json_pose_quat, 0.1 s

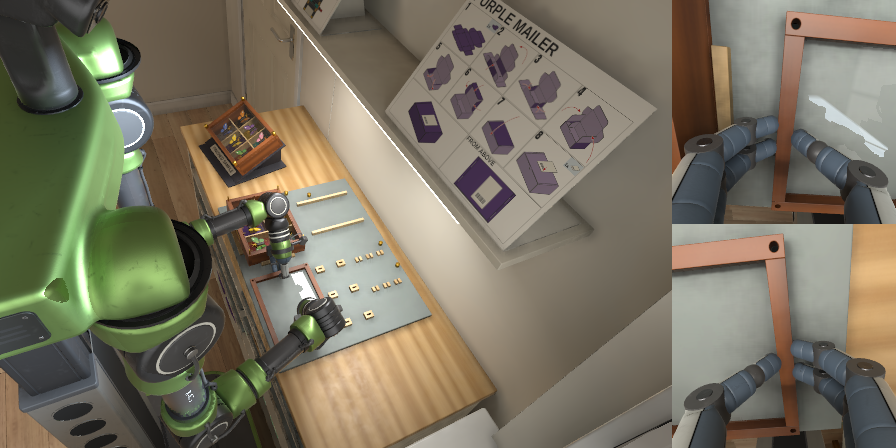R 405 -31 830, 0 0 -100, -2 -100 0, 8, tips 0 -11 144, 12 14 146, -12 14 146. L 409 204 831, 0 0 -100, -2 -100 0, 11, tips 0 15 145, 12 -13 146, -12 -13 146. Base. Camera 108 -543 1982, 36 56 -75, 90 -42 11
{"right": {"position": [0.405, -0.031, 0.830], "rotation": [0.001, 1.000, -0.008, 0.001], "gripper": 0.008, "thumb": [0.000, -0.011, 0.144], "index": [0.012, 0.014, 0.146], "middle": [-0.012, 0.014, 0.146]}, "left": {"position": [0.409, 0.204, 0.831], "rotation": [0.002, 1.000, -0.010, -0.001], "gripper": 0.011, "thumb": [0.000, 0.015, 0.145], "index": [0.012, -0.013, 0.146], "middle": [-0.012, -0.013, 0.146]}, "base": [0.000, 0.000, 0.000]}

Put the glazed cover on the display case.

{"right": {"position": [0.405, -0.031, 0.832], "gripper": 0.000, "thumb": [0.000, 0.008, 0.135], "index": [0.012, -0.002, 0.139], "middle": [-0.012, -0.003, 0.139]}, "left": {"position": [0.409, 0.204, 0.832], "gripper": 0.000, "thumb": [0.000, -0.006, 0.135], "index": [0.012, 0.002, 0.140], "middle": [-0.012, 0.002, 0.140]}}
